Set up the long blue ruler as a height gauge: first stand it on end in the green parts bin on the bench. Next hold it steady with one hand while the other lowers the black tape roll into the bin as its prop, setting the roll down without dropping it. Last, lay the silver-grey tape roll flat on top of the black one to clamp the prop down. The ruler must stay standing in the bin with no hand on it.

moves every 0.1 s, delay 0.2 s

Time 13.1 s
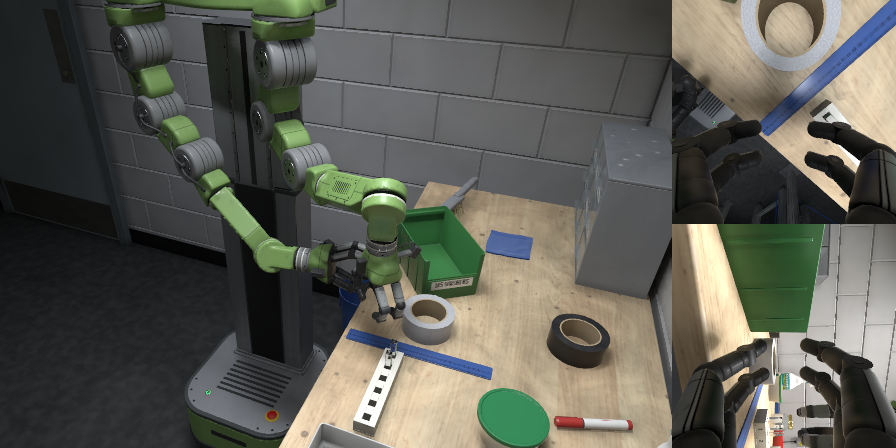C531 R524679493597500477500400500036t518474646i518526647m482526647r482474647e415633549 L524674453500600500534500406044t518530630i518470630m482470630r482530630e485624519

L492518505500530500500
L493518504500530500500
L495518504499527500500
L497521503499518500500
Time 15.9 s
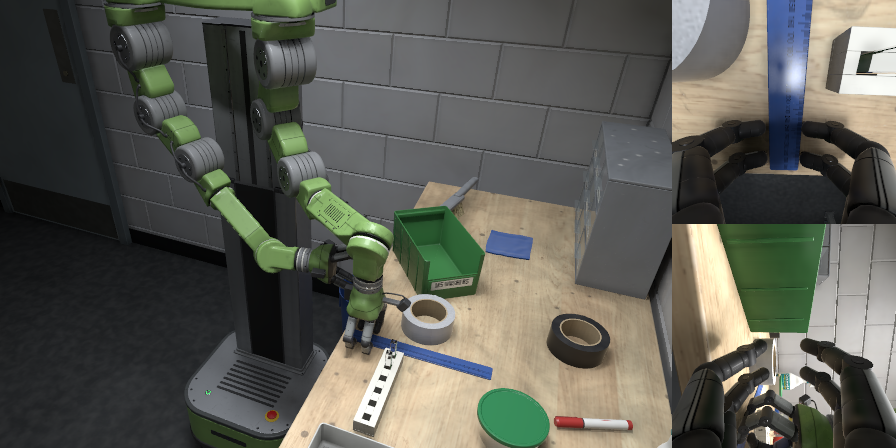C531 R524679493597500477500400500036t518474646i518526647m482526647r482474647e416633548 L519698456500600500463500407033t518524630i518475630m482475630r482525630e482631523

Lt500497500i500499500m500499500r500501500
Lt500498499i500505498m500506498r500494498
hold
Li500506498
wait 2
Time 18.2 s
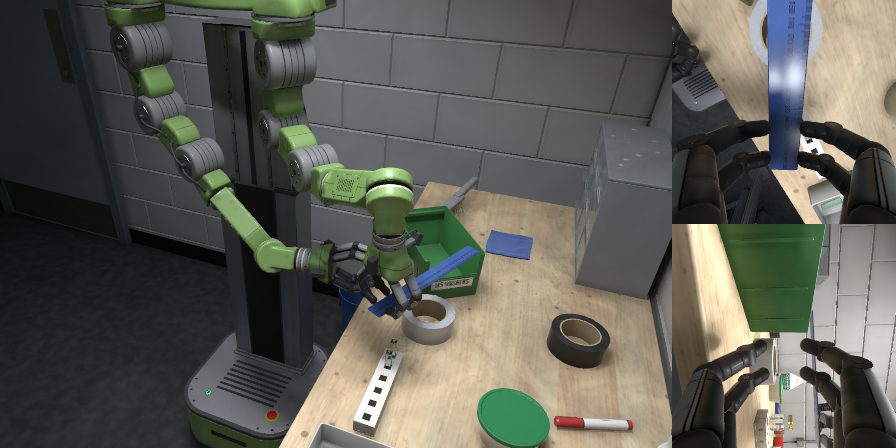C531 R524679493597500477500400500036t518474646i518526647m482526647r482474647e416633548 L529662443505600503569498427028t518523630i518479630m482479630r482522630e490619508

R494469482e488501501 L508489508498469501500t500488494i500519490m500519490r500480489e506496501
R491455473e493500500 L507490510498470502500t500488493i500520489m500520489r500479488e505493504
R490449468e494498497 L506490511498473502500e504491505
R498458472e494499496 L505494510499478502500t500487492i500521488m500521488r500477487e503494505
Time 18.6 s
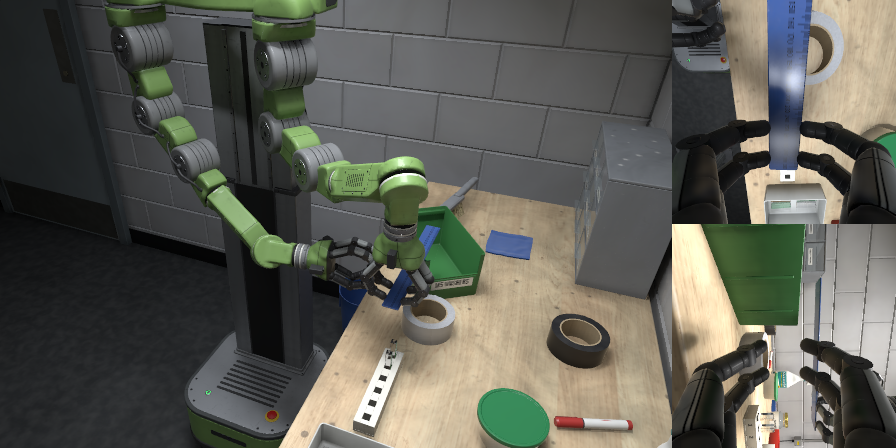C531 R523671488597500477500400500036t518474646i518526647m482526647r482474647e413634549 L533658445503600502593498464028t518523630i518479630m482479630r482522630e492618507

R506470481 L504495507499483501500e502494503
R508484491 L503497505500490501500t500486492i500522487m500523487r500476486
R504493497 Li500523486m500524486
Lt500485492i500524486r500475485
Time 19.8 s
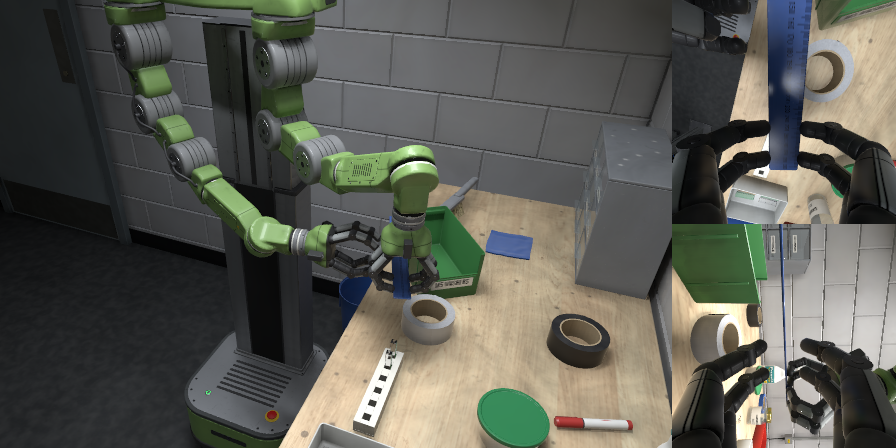C531 R523655477597500477500400500036t518474646i518526647m482526647r482474647e411631546 L535655448500600500600500494028t518522630i518479630m482478630r482522630e493615509

Li500530480m500530480r500469479
R507499500500501500500t500505500i500495500m500495500r500505500
R522498497
R531497495t500505500i500495500m500495500r500505500
R529498495t500505500i500495500m500495500r500505500
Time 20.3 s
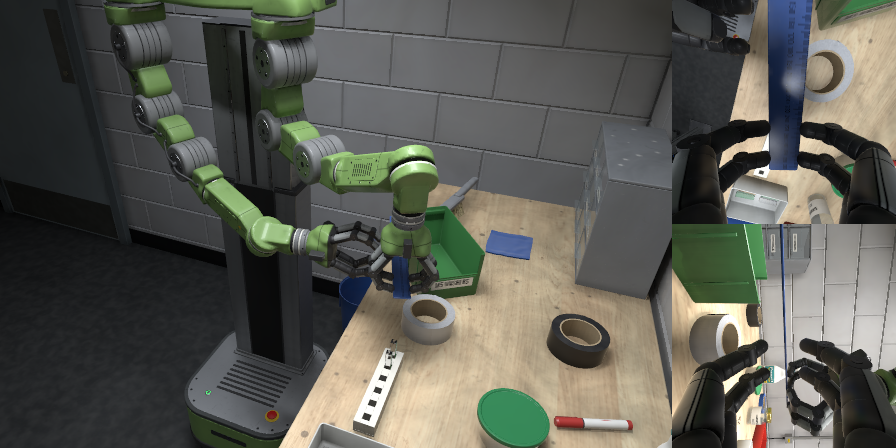C531 R525655477597500476500400500031t518477647i518524647m482524647r482476647e412631545 L535655448500600500600500494028t518523630i518479630m482478630r482522630e493615509

R519500497t500505500i500495500m500495500r500505500
R508499499t500505500i500495500m500495500r500505500
Rt500505500i500494500m500494500r500505500
Rt500505500i500494500m500494500r500505500
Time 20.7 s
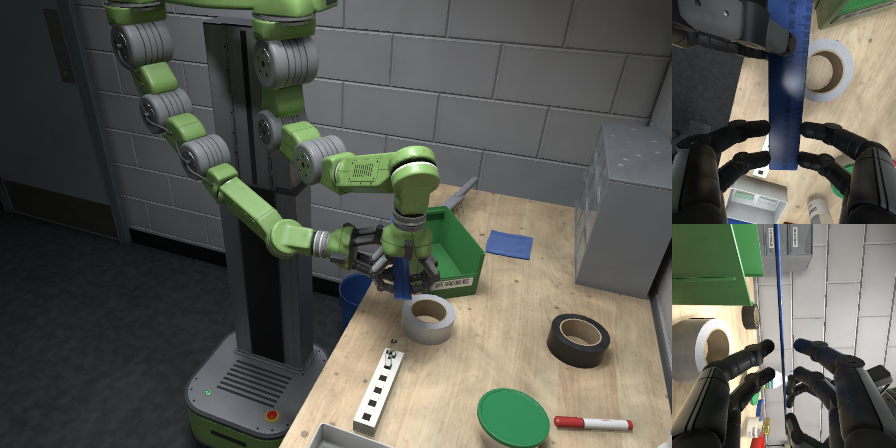C531 R536655474597500476500400500019t518483646i518518647m482518647r482482647e421627540 L535656448500600500600500494028t518523630i518479630m482478630r482522630e493615509

Rt500505500i500494500m500494500r500505500
Rt500505500i500494500m500494500r500505500
Rt500505500i500494500m500494500r500505500
Rt500505500i500494500m500494500r500505500
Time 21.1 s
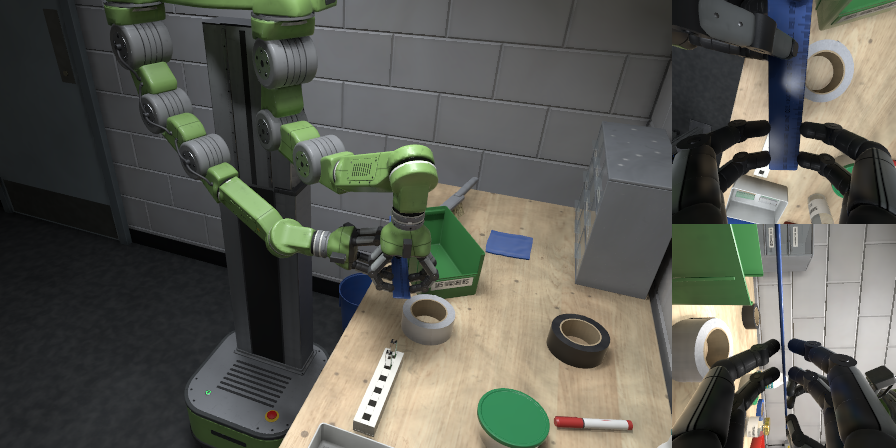C531 R535655474597500476500400500006t518489646i518512647m482512647r482488647e422627539 L535655448500600500600500494028t518523630i518479630m482478630r482522630e493615509

Rt500500499i500495500m500495500r500505500
Rt500506497i500490495m500490495r500509496
Rt500520489i500473483m500472483r500526484
Rt500531480i500460468m500460468r500540469
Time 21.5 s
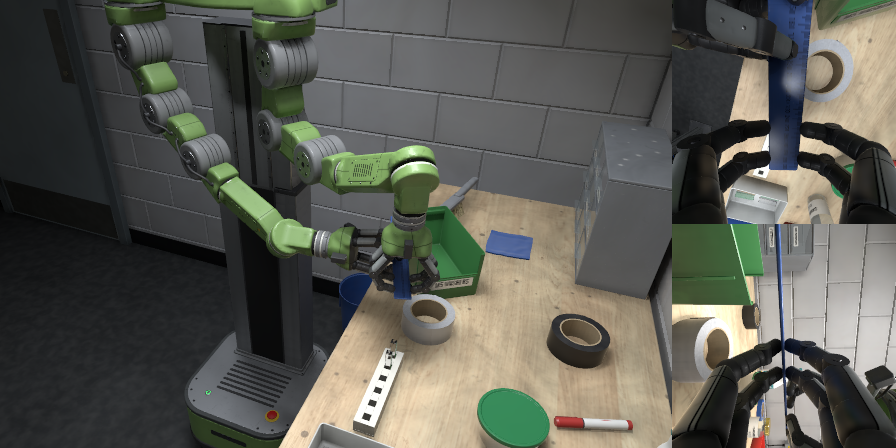C531 R536655474597500476500400500000t518491647i518507648m482508648r482492647e422627539 L535656448500600500600500493028t518523630i518479630m482478630r482522630e493614509

Rt500533477i500457464m500457464r500543464
Rr500542465
Rr500542466
R499499502
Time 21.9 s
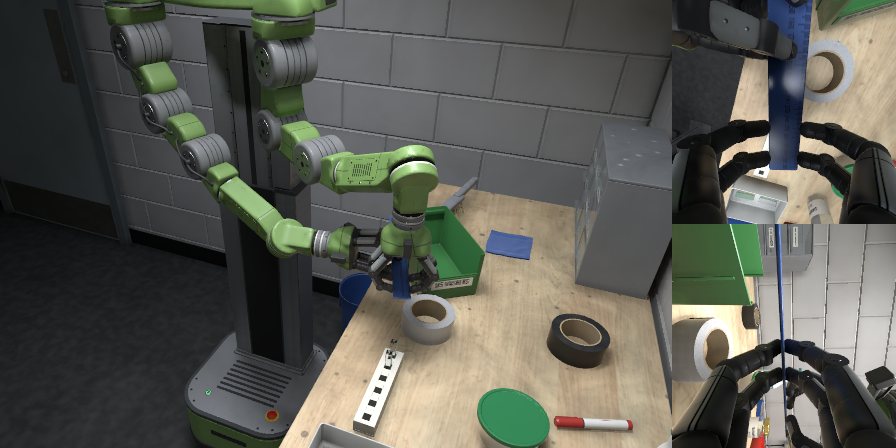C531 R536655474597500476500400500000t518494646i518505646m482506646r482494646e422627539 L535655448500600500600500494028t518523630i518479630m482478630r482522630e493615509

hold
Lt500489495i500517492m500517492r500482492
L499499501t500499500i500501500m500501500r500499500
Lt500501500i500499500m500499500r500501500
Lt500502500i500498500m500498500r500502500
Lt500503500i500497500m500497500r500503500
Lt500504500i500497500m500497500r500503500
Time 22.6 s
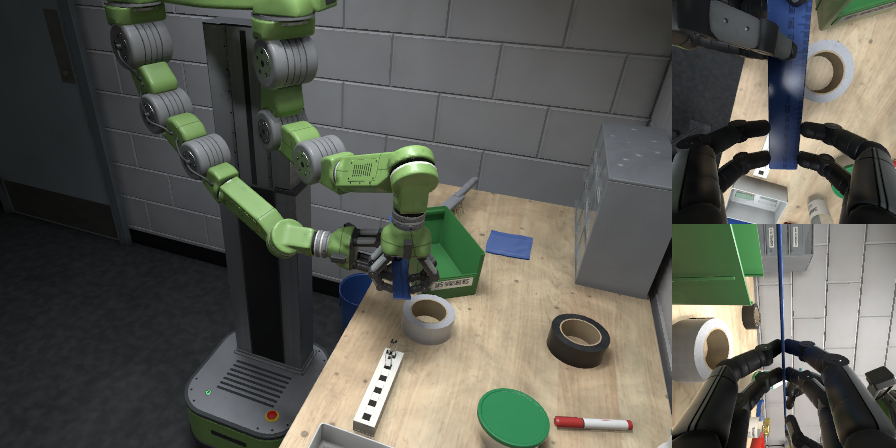C531 R536655474597500476500400500000t518494645i518506646m482506646r482494646e422627539 L535655448500600501600500494028t518523631i518479631m482478631r482522631e493615509

Lt500507500i500492500m500492500r500507500
hold
Lr500505500
Lt501501500
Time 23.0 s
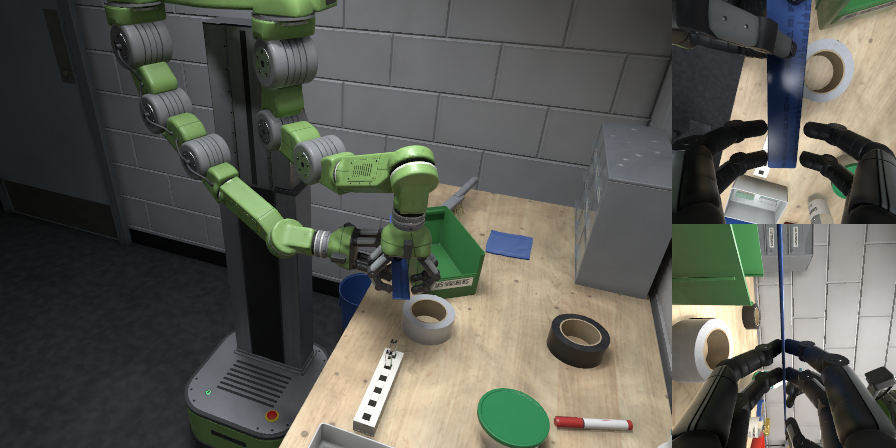C531 R536655474597500476500400500000t518494645i518506646m482506646r482494646e422627539 L535656448500600500600500494037t518528631i518474631m482474631r482526631e493614509

L499494502
L499485502
L505472501499502498500
L515460501499505495500
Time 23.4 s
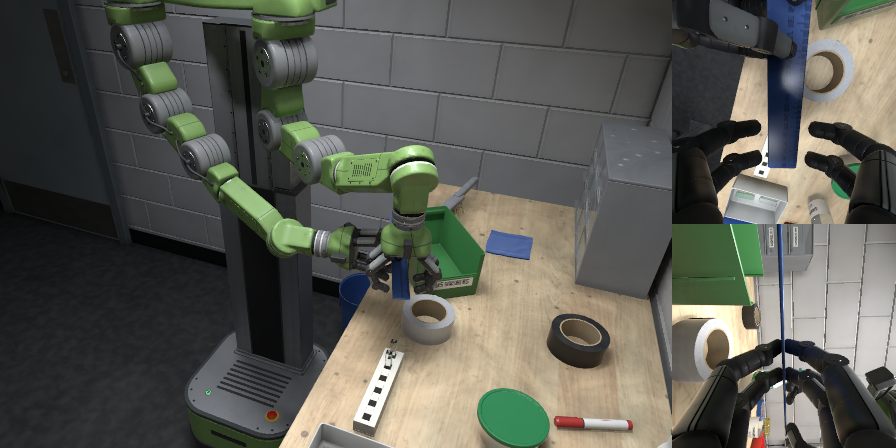C531 R536655474597500476500400500000t518494645i518506646m482506646r482494646e422627539 L535655448500600501600500494046t518531631i518469631m482469631r482531631e493614509

L530459501499508492500
L547469501501510490500
L559481501502511490500
L564489502501511490500
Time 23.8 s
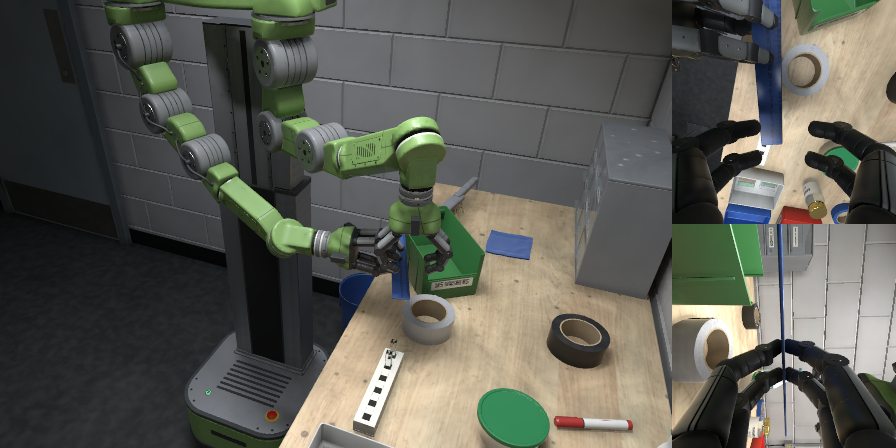C531 R536655474597500476500400500000t518494645i518506646m482506646r482494646e422627539 L541641448506600499599494487046t519531631i518469631m482469631r482531631e496606508

R504498504499500500500 L565495502501510490500
R510495510497500500500 L564497503501510490500
R521490521493500500500 L564499503500510490500
R531486532488499500500 L564500504500510489500
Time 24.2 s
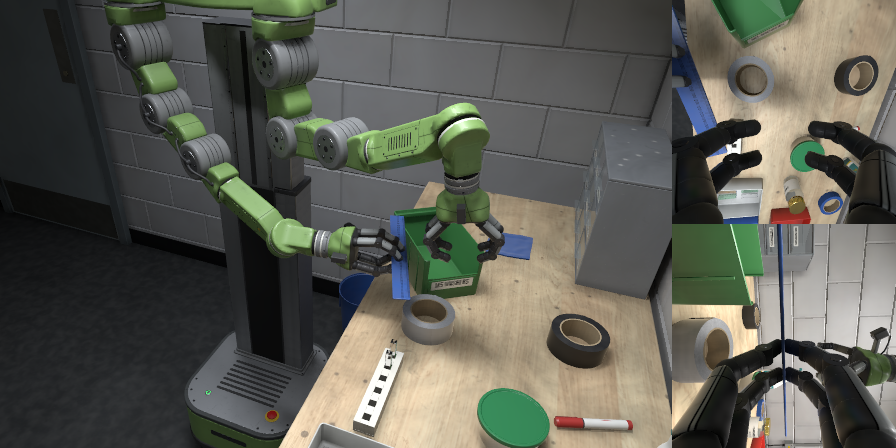C531 R536655475597500476500400500000t518494645i518506646m482506646r482494646e422627539 L567636447518598500594482472046t519531631i518469631m482469631r482531631e507602502

R534484539482498500500 L565502504500509489500
R528487539477498501500 L565503503500509489500
R517491536475497501500 L564504503499509489500
R509494532474497500500 L564504504499510489500
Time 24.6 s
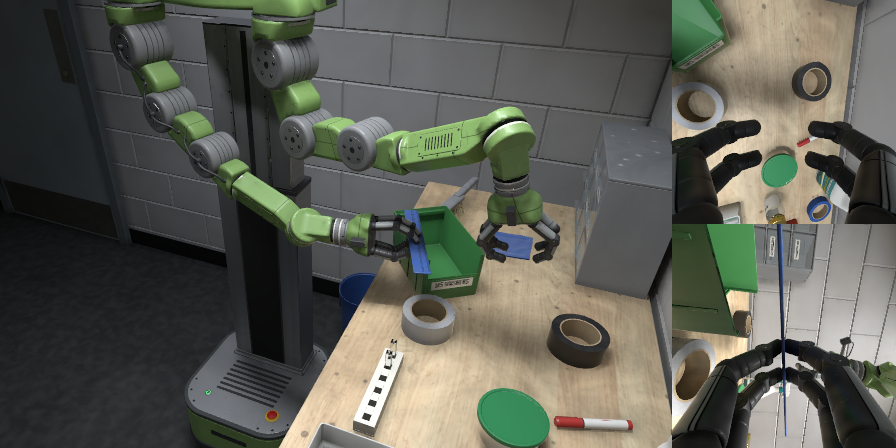C531 R548650485597497477500401516000t518494645i518506646m482506646r482494646e427627543 L594637448530595499587472459046t519531631i518469631m482469631r482531631e519600498

R503496530474496500500 L563505504499510489500
R500497529473496499500 L562504503499509488500
R499499530473495499500 L555504504499508488500
R499499531474494498500 L544503504499507490500
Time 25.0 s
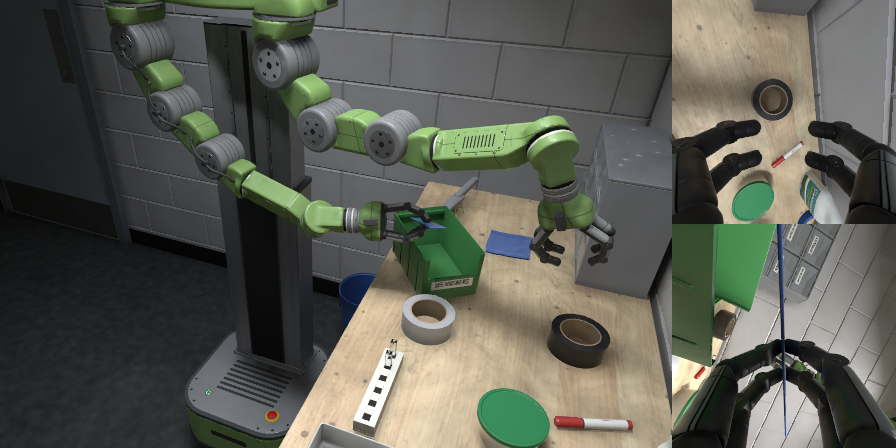C531 R554647498598491483501413550000t518494645i518506646m482506646r482494646e428631548 L621639448542591494576462448046t519531631i518469631m482469631r482531631e532595497

R499500531475493498500 L529502504499505493500
R499502531475493497500 L513500502498503495500
R499502530475492497500
R498502528477492497500 L497500501499500499500
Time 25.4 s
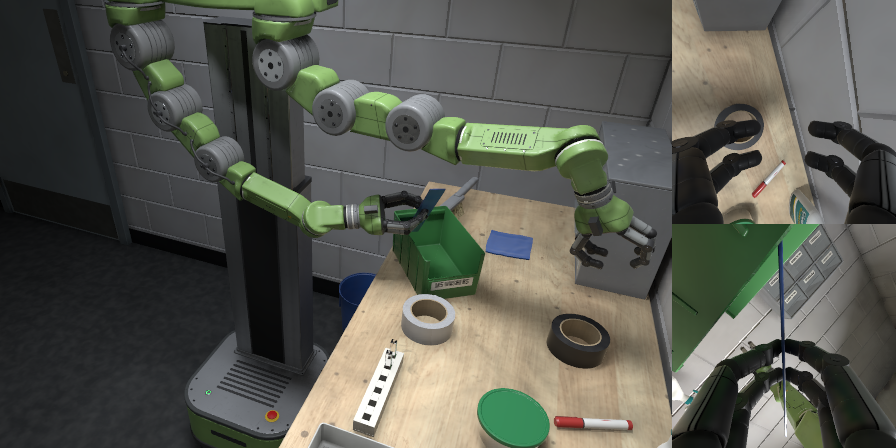C531 R554648511599486495495438578000t518494645i518506646m482506646r482494646e427634551 L640640449551585490566453441046t519531631i518469631m482469631r482531631e542587496

R498502524481493498500
R499501518486495498500
R499500512492497499500
R499500506496498499500
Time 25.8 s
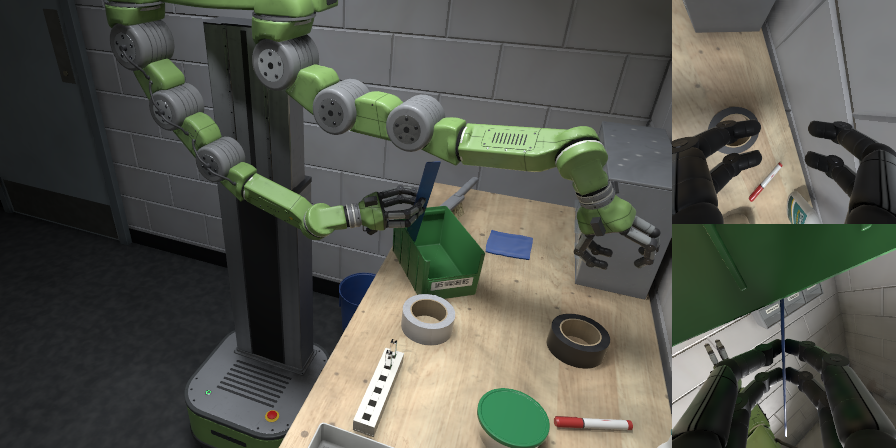C531 R554649522598483510485466593000t518494645i518506646m482506646r482494646e428634551 L641640449553584488564451441046t519531631i518469631m482469631r482531631e542588497

R498500503499499500500
hold
hold
hold
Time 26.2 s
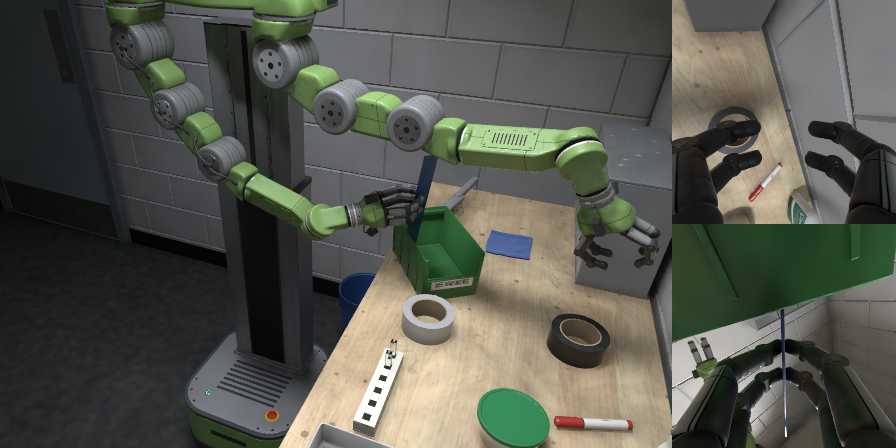C531 R554649525597483514481473595000t518494645i518506646m482506646r482494646e429634551 L642640449553584488564451441046t519531631i518469631m482469631r482531631e542588497

R499499501
hold
L497499502
hold
hold
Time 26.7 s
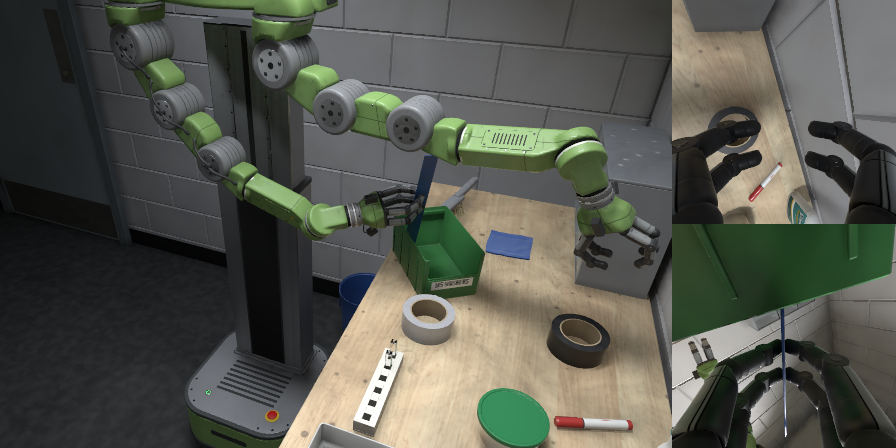C531 R554649525598483514481473594000t518494645i518506646m482506646r482494646e428634551 L641640449553584488564451441046t519531631i518469631m482469631r482531631e542588497

hold
R496499507496499499500 L492509505
R494499514492497498500 L486520508
R491501521487495497500 L478534511
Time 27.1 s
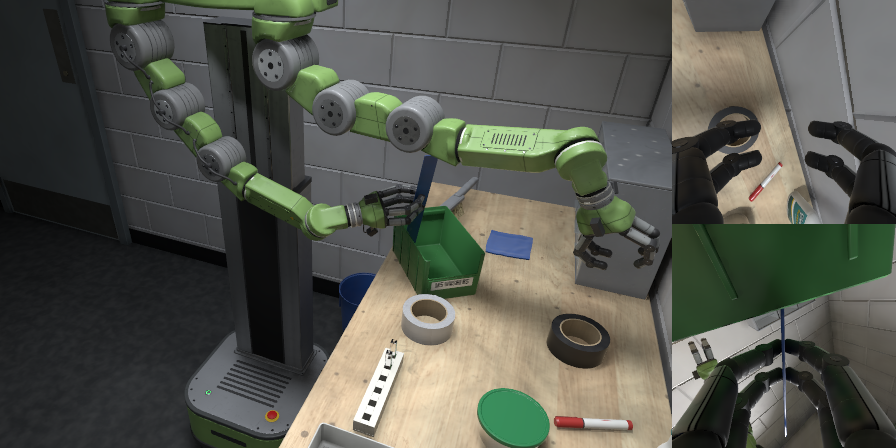C531 R554649525597483515481473594000t518494645i518506646m482506646r482494646e428634551 L641640449553584488564451441046t519531631i518469631m482469631r482531631e541589497

R490502525484494496500 L475539512
R489506524485495497500 L472545513e478539512
R490508521488496497500e497504503 L473544513
R492509516491497497500 L475542512
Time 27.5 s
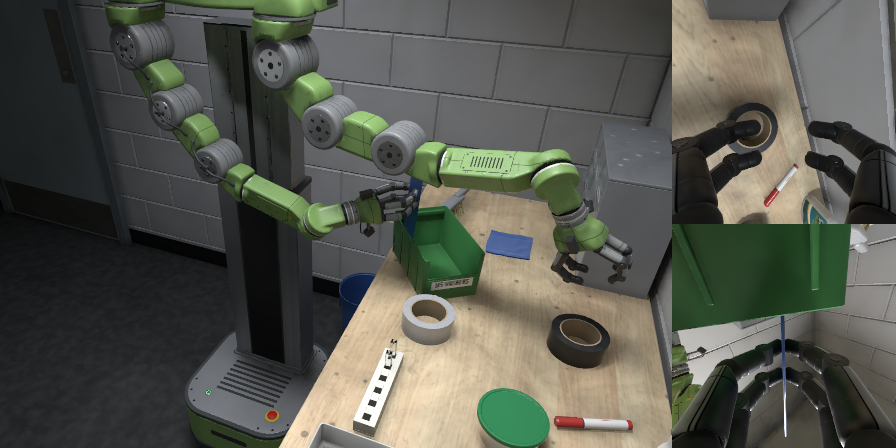C531 R551650534596483524474492596000t518494645i518506646m482506646r482494646e426636553 L633654453553584488564451441046t519531631i518469631m482469631r482531631e535603501

R493510512494497498500 L477539511
R495506508496498499500 L482529508
R496505505497499499500 L485523507
L492512504
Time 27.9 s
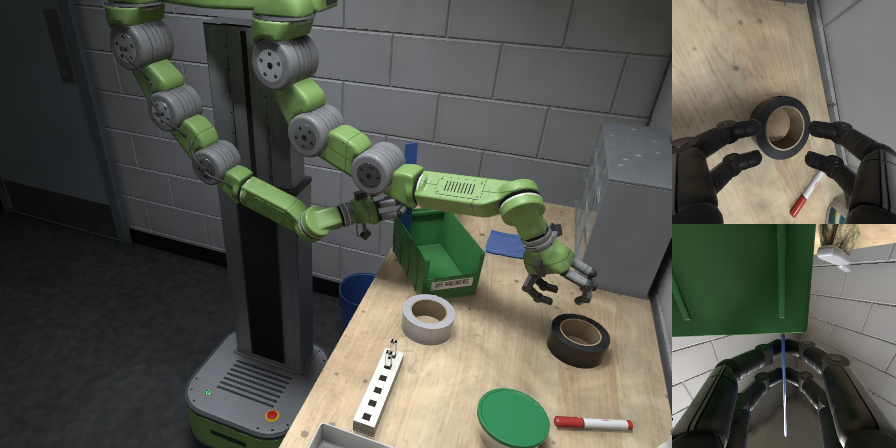C531 R548654540594483530470504595000t518494645i518506646m482506646r482494646e424638555 L623671457553584488564451441046t519531631i518469631m482469631r482531631e525618506

R498501502
hold
hold
R499501501
hold
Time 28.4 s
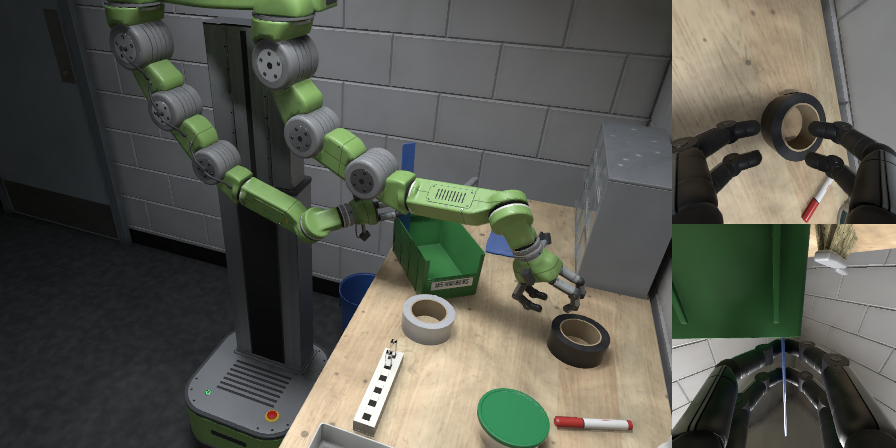C531 R548655541594483531470506595000t518494645i518506646m482506646r482494646e424638555 L621676458553584488564451441046t519531631i518469631m482469631r482531631e522622508

hold
L500499500
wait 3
L502511500
L506523499
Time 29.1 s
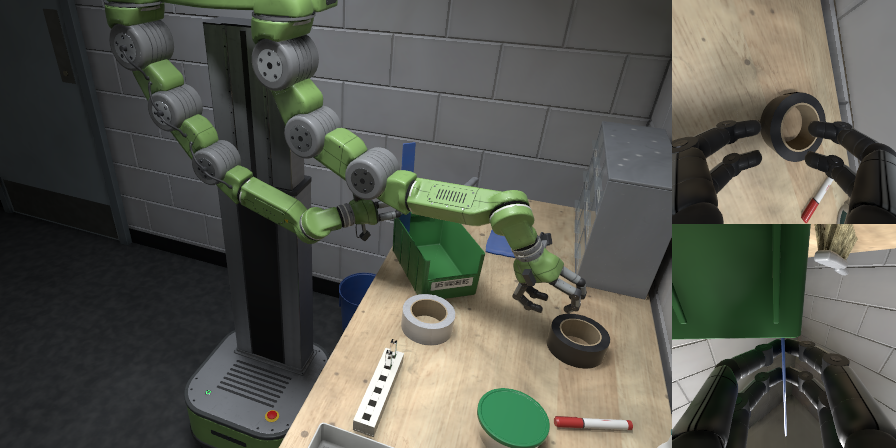C531 R548655541594483531470506595000t518494645i518506646m482506646r482494646e424638555 L621676458553584488564451441046t519531631i518469631m482469631r482531631e522622507

L508529498
L508526498
L505521499
L503516500
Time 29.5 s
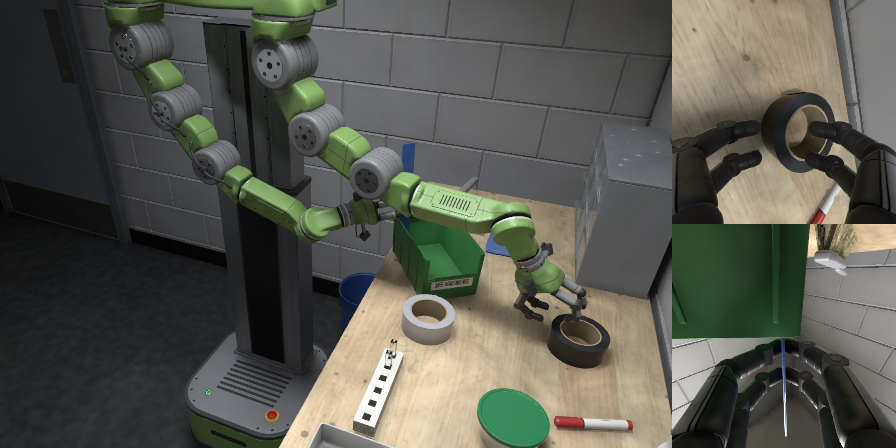C531 R548655541594483531470506595000t518494645i518506646m482506646r482494646e424638555 L623683457553584489565451441046t519531631i518469631m482469631r482531631e525621506

L502511501
L501508501
hold
hold
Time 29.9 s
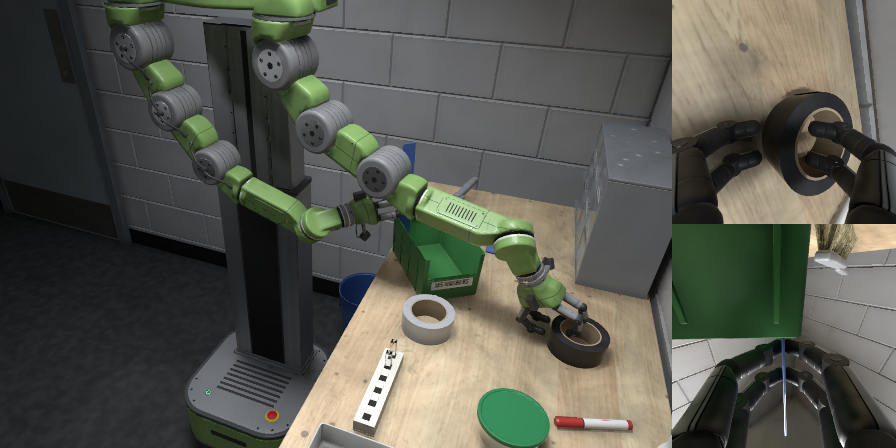C531 R548655541594483531470506595000t518494645i518506646m482506646r482494646e424638555 L625691457553584489564451441046t519531631i518469631m482469631r482531631e529619504

hold
L499500501t500499500i500503500m500503500r500497500
Lt500496500i500505500m500505500r500495500
Li500505500r500495500
Lt500494500i500505500m500505500r500495500
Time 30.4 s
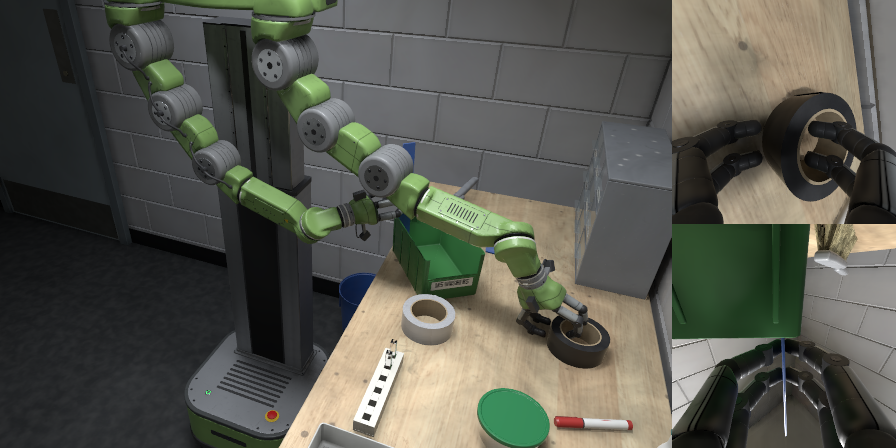C531 R548655541594483531470506595000t518494645i518506646m482506646r482494646e424638555 L626692457553584488565451441044t519531631i518470631m482470630r482530631e529618504

Li500505500m500505500r500495500
Lt500502500i500505500m500505500r500495500
Li500505500m500499500r500495500
Li500505500m500499500r500495500
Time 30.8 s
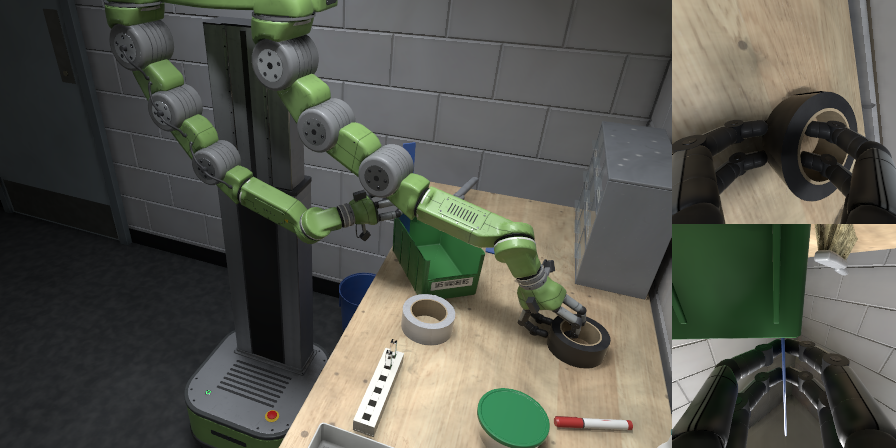C531 R548655541594483531470506595000t518494645i518506646m482506646r482494646e424638555 L626692456553584488565451441033t519525631i518477631m482475631r482523631e529618504

Li500505500m500498500r500495500
Li500505500r500495500
Lt500496500i500501500m500501500r500499500
Lt500488496i500512493m500513494r500488493
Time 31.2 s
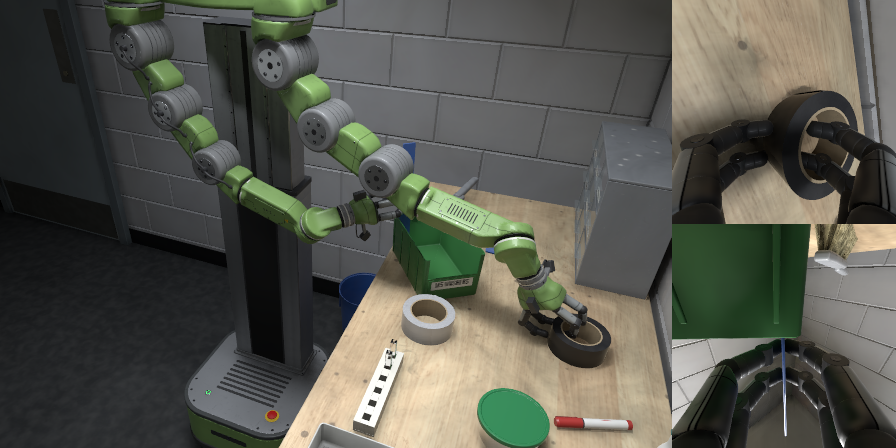C531 R548655541594483531470506595000t518494645i518506646m482506646r482494646e424638555 L626692456553584488564451441031t519529631i518482631m482475631r482518631e529618504

Lt500481492i500522485m500524487r500478485
L499499501t500482491i500524484m500524486r500477484
L499498501t500484493i500526483m500523487r500476484
L499489501t500485493i500528480m500524486r500474483
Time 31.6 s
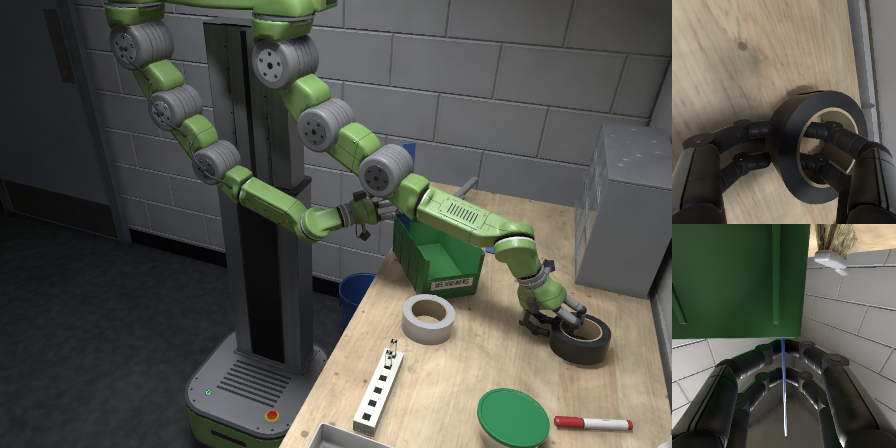C531 R548655541594483531470506595000t518494645i518506646m482506646r482494646e424638555 L626692457553584489564451441022t519521628i518483630m482480628r482516629e529618504

L498477501499498500500i500530478m500525485r500473482
L495467504497488501500i500530476m500525484
L489464507496477503500t499486492r500473481
L484465511495470504500
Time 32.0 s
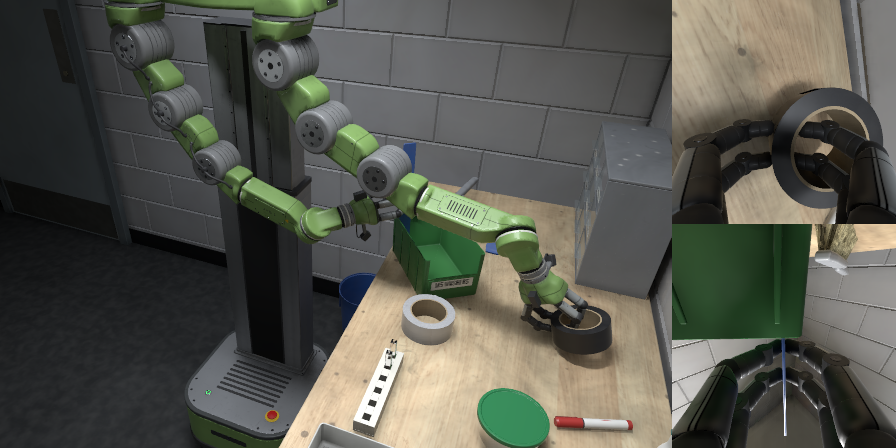C531 R548655541594483531470506595000t518494645i518506646m482506646r482494646e424638555 L626687457553584489566451443020t519519628i518483631m482481629r482515629e528619504

L481467513494468504500
L479470516495468504500e495491496
Re502498499 L477470517496467504500e496489496
L474471519496467504500e497490497
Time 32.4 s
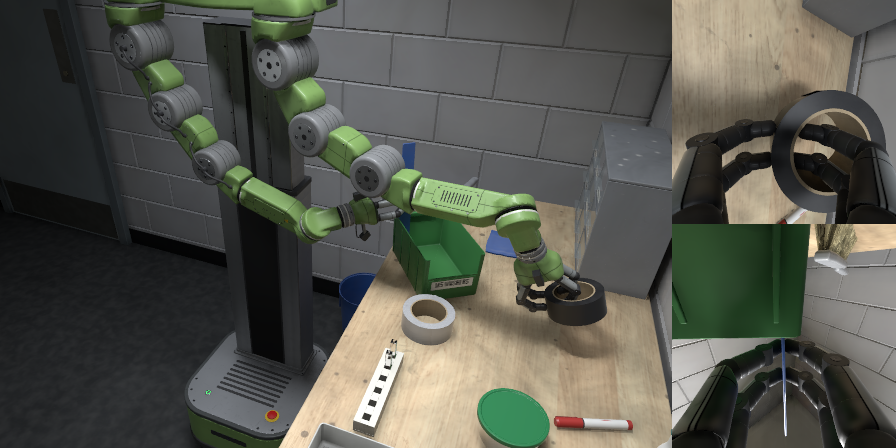C531 R548655541594483531470506595000t518494645i518506646m482506646r482494646e424638555 L619674462549587504585452478018t517519628i518485631m482482629r482514629e525619504

Re502500499 L472473520496467504500e497491499
L472473521496468504500
L471476522496468505500
L471478522496467505500i500528475r500474482
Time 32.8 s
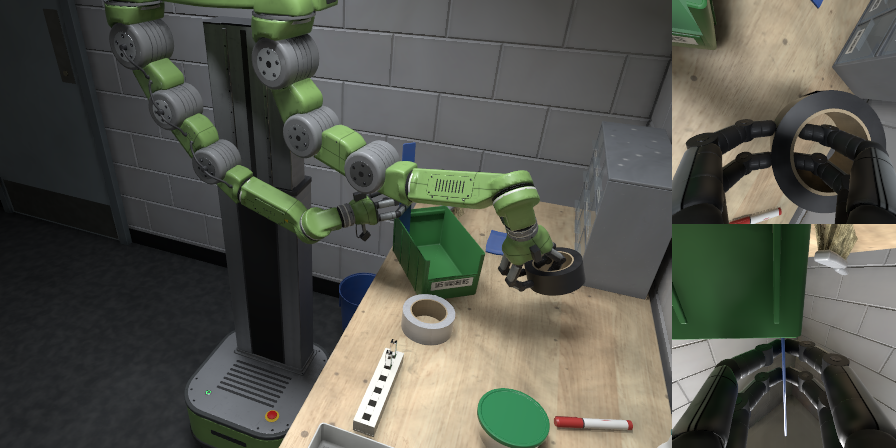C531 R548655541594483531470506595000t518494645i518506646m482506646r482494646e425637555 L609663470539590518588457521018t517519628i518485631m482482629r482514629e522616504

L471480523496467505500
L470482523496467505500
L469485524495467505500
L469488524495467504500
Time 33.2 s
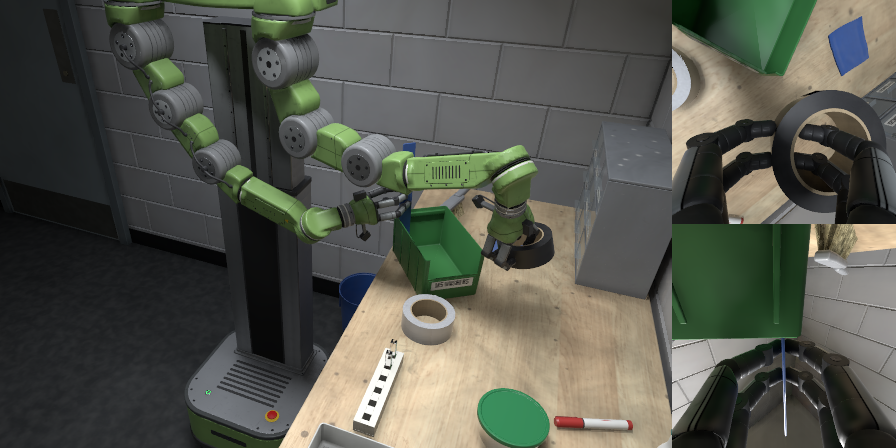C531 R548655541594483531470506595000t518494645i518506646m482506646r482494646e425637555 L597656479523594526572465560018t517519628i518485630m482482629r482515629e520613506

Re502500499 L469491524495468504500e492487515
Re502501499 L469495524495468505500e489483517
Rt500531479i500457464e501501499 L468499524495468505500e487483519
L469503523495468504500e485490520
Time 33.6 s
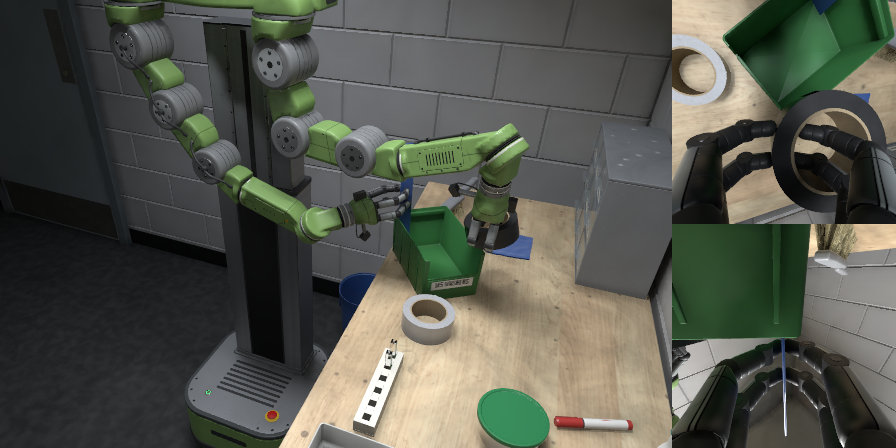C531 R548655541594483531470506595000t518494645i518506646m482506646r482494646e425637555 L584652488507597525539475589018t517519629i518485630m482482628r482515629e516610512

Re503497499 L471505522495470504500e484497520
L476506518495475503500e487504516
L482505514497481502500e490506512
L490503508499489502500e496503505
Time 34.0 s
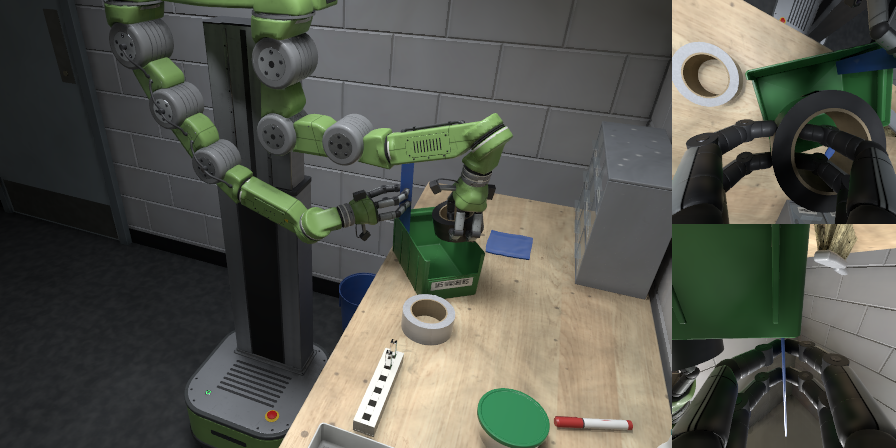C531 R548655541594483531470506595000t518494645i518506646m482506646r482494646e425637555 L572653497493598516500484599018t517519629i518485630m482483628r482515629e509607520

Le501499501
hold
hold
hold
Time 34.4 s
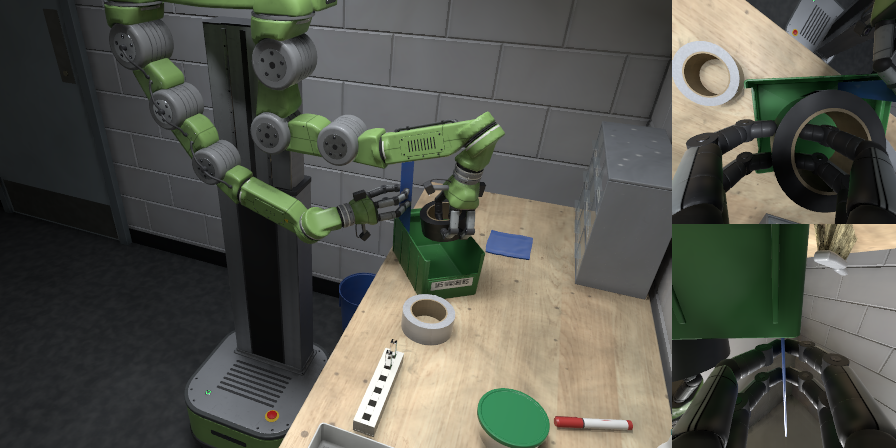C531 R548655541594483531470506595000t518494645i518506646m482506646r482494646e425638555 L568655499489599512487486598018t517519629i518485630m482483628r482515629e506609524

L498498501i499528476m499523485r499473482
L497506505500501501500
L495520511500502504500
L493535517500504508500i499528475m499523485r499473482e501514506
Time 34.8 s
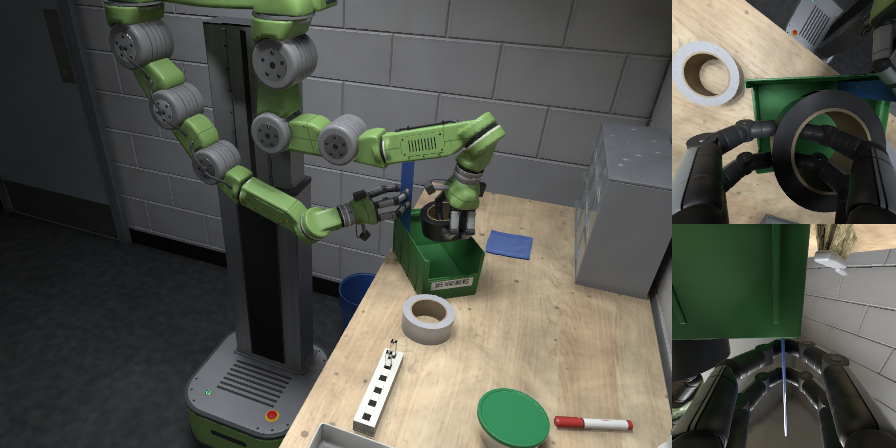C531 R548655541594483531470506595000t518494645i518506646m482506646r482494646e425638555 L568655499489599513487486598018t517519629i518485630m482483628r482515629e506608524

L492544521499505510500i499528475m499523485r499473482e502512507
L491548523499505510500i499528475m499523485r499473482e503511507
L490548524499505510500i499528475m499523485r499473482e504513507
L490541522500504507500i499528475m499523485r499473482e502514506
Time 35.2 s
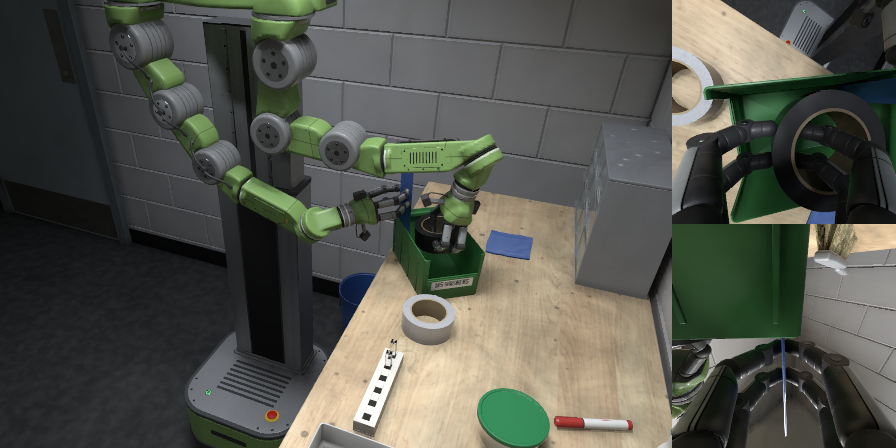C531 R548655541594483531470506595000t518494645i518506646m482506646r482494646e425638555 L565670506478597513494486599018t517519629i518485630m482483628r482515629e507613526

Re502498499 L490532519500502504500i499528475m499523485r499473482
L491523514i499528475m498523485r498473482
L493516510i499528475m498523485r498473482
L495512506i499528475m498523485r498473482
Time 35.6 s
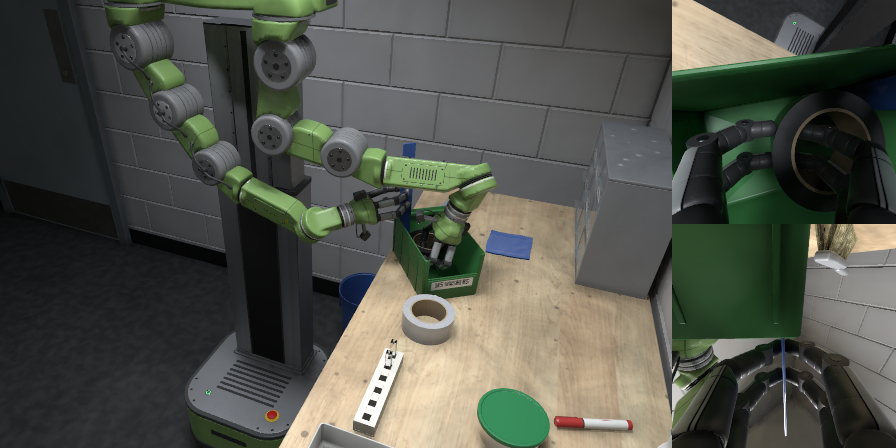C531 R548655541594483531470506595000t518494645i518506646m482506646r482494646e424638555 L562686515470594513500486599018t517519629i518485630m482483628r482515629e507618529

L497508504i498528475m498523485r498473482
L498505502i498528475m498523485r498473482
Li498528475m498523485r498473482
Li498528474m498523485r498473481
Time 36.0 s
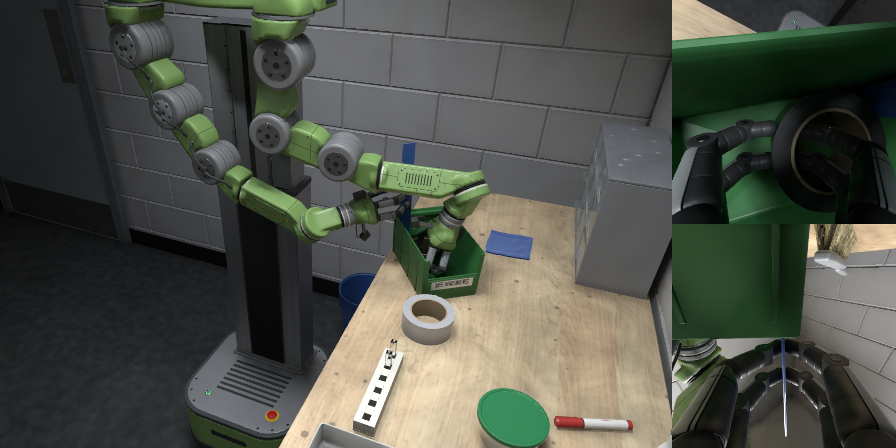C531 R548655541594483531470506595000t518494645i518506646m482506646r482494646e425638555 L560691517470594513500486599018t517519629i518485630m482483628r482515629e505622530

Li498528474m498523485r498474481
Li498528475m498523486r498474482
L498501501t501492496i499517489m499513494r499485492
Lt500499500i500501500m500501500r500499500
Lt500501500i500499500m500499500r500500501
Lt500502500i500498500m500498500r500501500
Lt500503500i500498500m500498500r500501500
Lt500504500i500497500m500497500r500502499
Lt500508501i500489500m500492501r500512500
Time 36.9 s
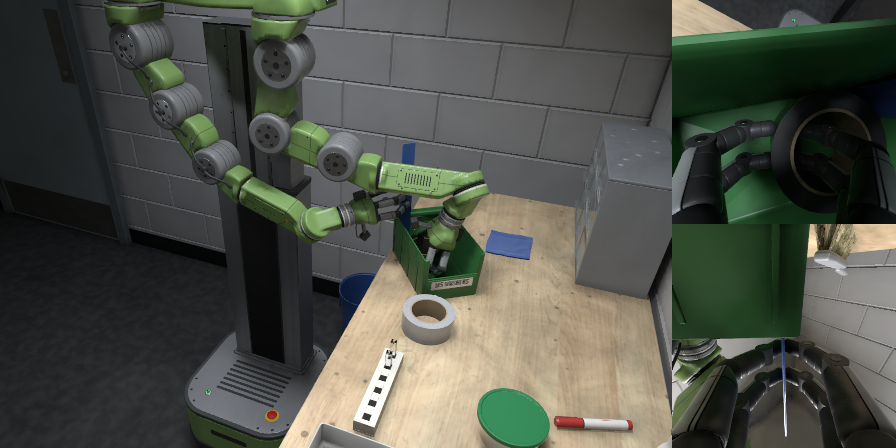C531 R548655541594483531470506595000t518494645i518506646m482506646r482494646e425638555 L560692517470595513500486599020t517520629i518484630m482481628r482516630e505622530

Lt501506501i500489500
Lt501503501m500494501
Lm500497501
L501492500
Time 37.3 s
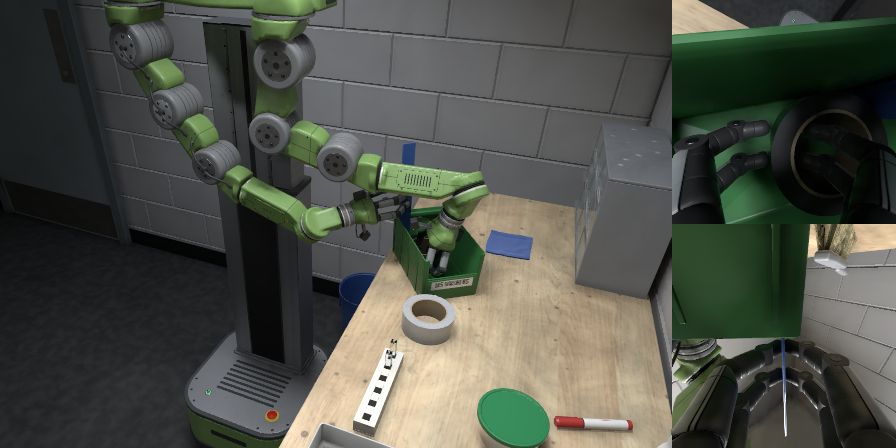C531 R548655541594483531470506595000t518494645i518506646m482506646r482494646e425638555 L560692517470594513500486599035t517527630i518476630m482475629r482524630e505622530

L503479499
L506462492499500498500
L509449481498500496500
L511443471498501494500
